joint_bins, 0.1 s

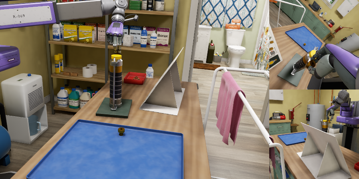R joints -34 97 183 -35 -113 110, 620 266 285, 0 0 -100, 9 -100 0, 19, tips 16 30 122, 24 64 123, 6 64 123, -8 29 65, -17 31 56. Torso joints 705. Base. Camera 908 -838 503, -17 92 -34, 98 19 5

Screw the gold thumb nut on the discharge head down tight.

127 128 121 126 136 116 15 128 123 129 128 131 128 128 130 129 128 128 129 128 128 127 128 128 128 128
